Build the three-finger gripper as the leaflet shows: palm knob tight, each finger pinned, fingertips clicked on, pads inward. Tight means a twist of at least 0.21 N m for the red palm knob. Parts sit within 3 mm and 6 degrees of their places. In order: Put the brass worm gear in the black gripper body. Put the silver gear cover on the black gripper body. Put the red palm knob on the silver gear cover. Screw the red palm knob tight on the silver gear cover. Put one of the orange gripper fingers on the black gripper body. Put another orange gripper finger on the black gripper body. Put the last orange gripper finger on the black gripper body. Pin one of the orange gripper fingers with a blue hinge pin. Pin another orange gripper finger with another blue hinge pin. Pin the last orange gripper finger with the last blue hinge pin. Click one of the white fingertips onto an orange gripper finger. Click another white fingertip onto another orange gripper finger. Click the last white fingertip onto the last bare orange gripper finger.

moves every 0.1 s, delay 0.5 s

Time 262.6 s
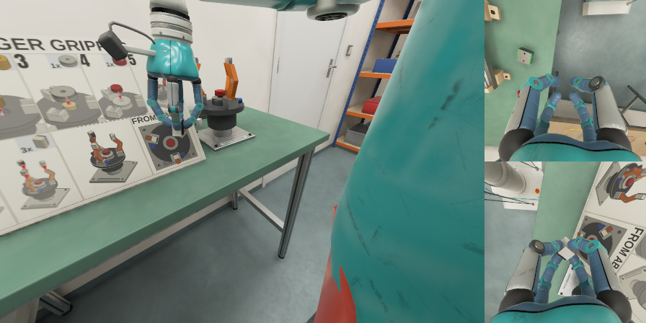C533 R469523328487598487478510597014t500487623i514500622m500514623r486500623e545470357 L367498204499600496599502512023t500518623i518500623m500482623r482500623e392464141 E447533

R506465539492501508500
R506467541492501507500
R506470543492501507500
R506478546492501508500
R506486547493501507500
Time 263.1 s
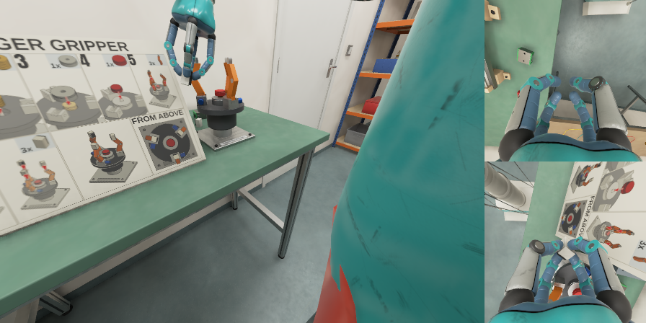C533 R471503349472592473478522595014t500487623i514500622m500514623r486500623e558464356 L367498204499600496599502512023t500518623i518500623m500482623r482500623e393464141 E447533

R506497539494501506500
R504505528495501505500
R503505515
hold
hold
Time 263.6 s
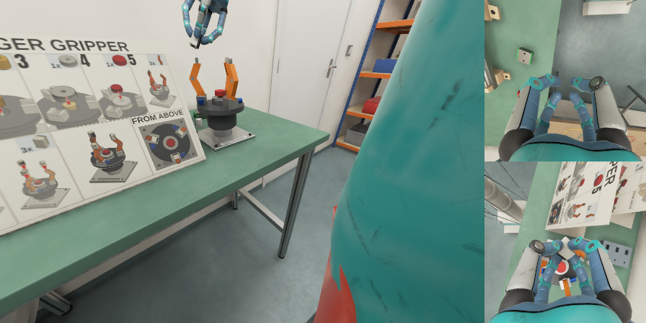C533 R474488372459582460476533591014t500487623i514500622m500514623r486500623e556462357 L367498204499600496599502512023t500518623i518500623m500482623r482500623e393464141 E447533

hold
R499503498
R498507496500500499500
R497508495
R496506495
